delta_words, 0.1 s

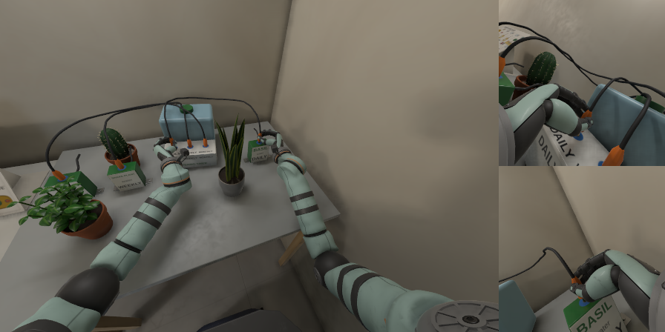R 72 391 537, -78 22 59, 55 -20 81, 8, tips 14 31 103, 20 52 105, 5 51 104. L -268 411 500, 10 17 98, 97 19 -13, 9, tips 14 -31 103, 19 -53 106, 5 -52 104. Base. Head -16 34. Camera 517, 5 72 69, 100 -6 0

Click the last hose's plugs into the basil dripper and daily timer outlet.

R down 5 tipaway 0 close 8t501519492i498490496m500491496 L down 5 tipaway 0 close 9t501483493i499510496m500508496 B500500500
